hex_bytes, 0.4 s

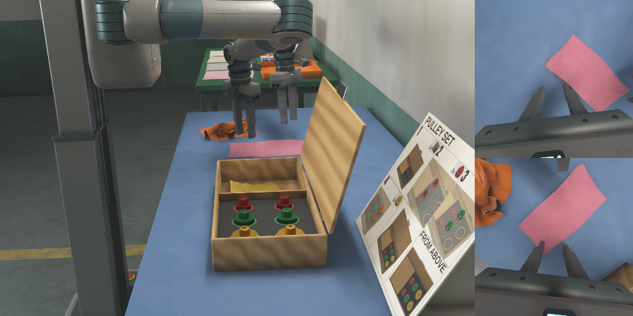R 7 498 1655, 6 100 6, 65 1 -76, 48. L 158 497 1801, 6 100 -5, -62 -1 -79, 48. Base. Camera 1379, -1 33 94, 100 4 0

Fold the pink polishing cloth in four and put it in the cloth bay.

8259358038488464A5A077638C37EB7B8848B5B9FE800800800
